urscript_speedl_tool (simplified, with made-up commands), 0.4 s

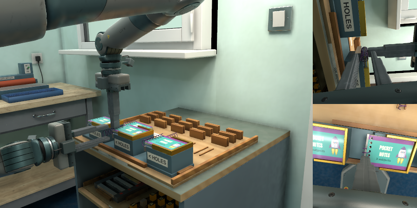R -143 264 866, 1 100 0, 69 0 -73, 0. L -175 285 836, 73 1 68, -5 -100 6, 29. Base. Camera 360, -1 23 97, 100 3 0

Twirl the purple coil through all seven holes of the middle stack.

right: speedl(in_tool([0.000, 0.000, 0.000, 0.00, 0.00, 0.00]), a=5)
right: rq_move(255)
left: speedl(in_tool([-0.001, 0.001, 0.000, -0.01, 0.00, -0.01]), a=5)
left: rq_move(215)
set_base([0.000, 0.000, 0.000])
